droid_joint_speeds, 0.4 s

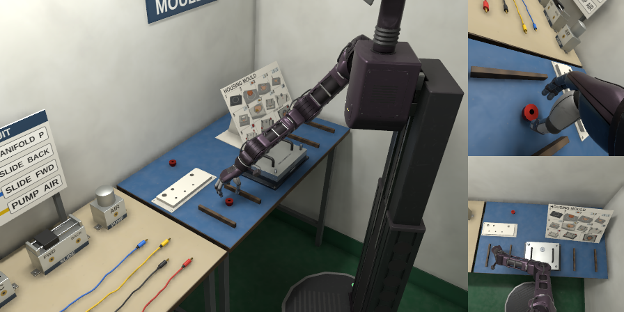R joints 28 21 -62 78 10 -47 45, 493 -40 58, 0 0 -100, 96 27 0, 46, tips 13 10 104, 20 69 105, 5 69 105, -8 34 55, -18 33 50. Torso joints 882. Base. Camera 326 1173 1070, 10 -82 -57, -99 -12 0

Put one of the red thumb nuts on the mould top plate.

[-0.02, -0.04, 0.00, -0.11, -0.03, 0.08, 0.00, 0.43, 0.000, 0.000, 0.000, 0.000, 0.000, 0.000, 0.000, 0.000, 0.000, 0.000, 0.000, 0.000, 0.000, 0.000, 0.000, 0.000, 0.000, 0.000, 0.000]
